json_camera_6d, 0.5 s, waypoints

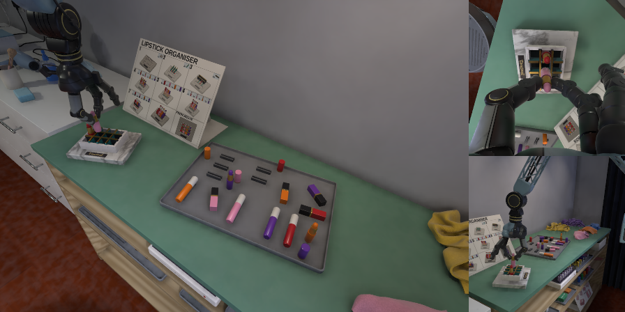R -450 -130 795, -6 72 69, 13 -68 72, 11, tips 0 -19 176, 30 95 177, 0 16 178, -30 95 176. Camera 581, 8 -76 -65
{"arm": {"position": [-0.450, -0.130, 0.795], "rotation": [-0.990, -0.134, 0.051, 0.129, -0.681, 0.721], "gripper": 0.011, "thumb": [0.000, -0.019, 0.176], "index": [0.030, 0.095, 0.177], "middle": [0.000, 0.016, 0.178], "ring": [-0.030, 0.095, 0.176]}}

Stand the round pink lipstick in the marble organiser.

{"arm": {"position": [-0.452, -0.130, 0.797], "rotation": [-0.989, -0.137, 0.047, 0.129, -0.685, 0.717], "gripper": 0.000, "thumb": [0.000, -0.010, 0.172], "index": [0.030, 0.094, 0.177], "middle": [0.000, 0.001, 0.172], "ring": [-0.030, 0.095, 0.176]}}
